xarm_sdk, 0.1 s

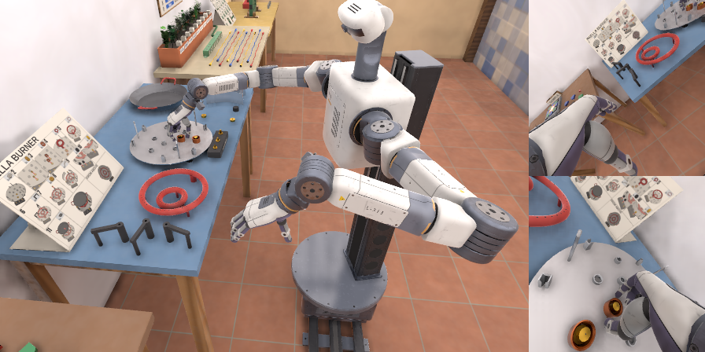R 674 -343 44, 0 0 -100, 96 27 0, 27, tips 15 18 124, 14 76 126, 7 44 74, -10 40 66, -22 39 59. L 420 410 223, 0 0 -100, -94 34 0, 96, tips 15 12 123, 21 -106 124, 4 -106 125, -13 -107 122, -28 -104 102. Base. Camera 489 931 819, -11 -77 -63, -99 14 -1
right.set_servo_cartesian([673.8, -342.5, 44.3, 179.9, 0.2, 105.6])
right.set_gripper_position(239)
right.move_thumb(14.8, 18.1, 124.1)
right.move_index(14.4, 76.2, 125.5)
right.move_middle(6.6, 43.8, 73.6)
right.move_ring(-9.8, 40.4, 65.8)
right.move_little(-21.8, 39.5, 58.9)
left.set_servo_cartesian([420.4, 409.8, 222.5, -179.9, 0.0, -109.9])
left.set_gripper_position(850)
left.move_thumb(15.1, 12.0, 123.1)
left.move_index(21.1, -105.7, 124.2)
left.move_middle(4.0, -106.2, 125.3)
left.move_ring(-12.5, -106.9, 121.5)
left.move_little(-28.1, -104.4, 102.2)
base.move(0.0, 0.0, 0.0)

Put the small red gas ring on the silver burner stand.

right.set_servo_cartesian([673.7, -342.5, 60.5, 179.9, 0.1, 105.6])
right.set_gripper_position(237)
right.move_thumb(14.8, 18.2, 124.1)
right.move_index(14.4, 76.1, 125.5)
right.move_middle(6.6, 44.0, 73.6)
right.move_ring(-9.9, 40.6, 65.2)
right.move_little(-20.8, 39.5, 59.9)
left.set_servo_cartesian([420.2, 409.7, 222.5, -179.9, 0.0, -109.9])
